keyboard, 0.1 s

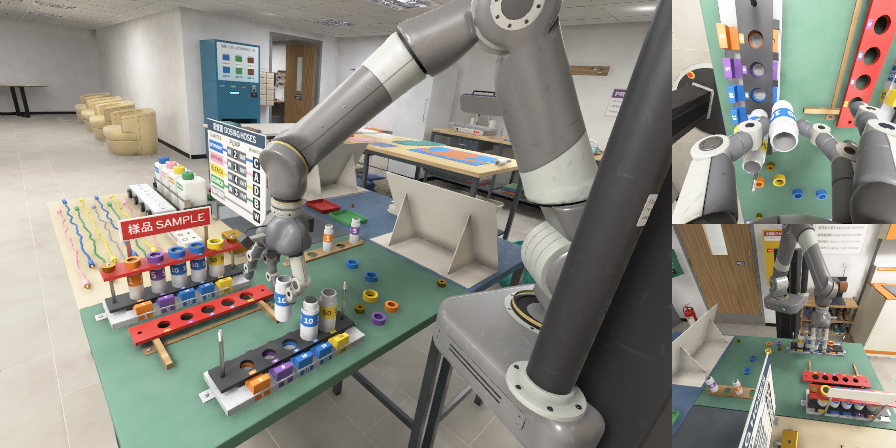R -80 409 641, -2 100 4, -65 -4 76, 32, tips 0 -30 175, 30 95 176, 0 26 178, -30 98 175. Base. Camera 1347, 3 37 93, 100 -8 0

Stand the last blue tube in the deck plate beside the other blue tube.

> d6 f3 s14 x15
